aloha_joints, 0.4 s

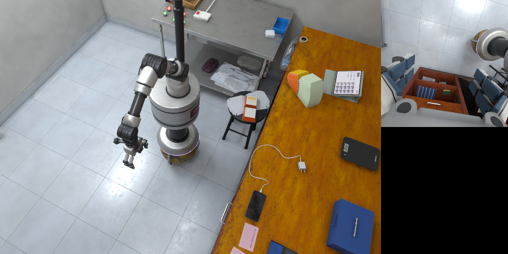R joints 86 36 83 0 61 -86, 68 -540 1034, 0 0 -100, 0 100 0, 120. Torso joints 69. Camera 572 -946 2299, -22 47 -85, 90 44 0
[1.501, 0.628, 1.447, 0.000, 1.067, -1.500, 1.00, 0.069]

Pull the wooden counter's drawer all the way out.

[1.501, 0.623, 1.442, 0.000, 1.077, -1.500, 1.00, 0.027]
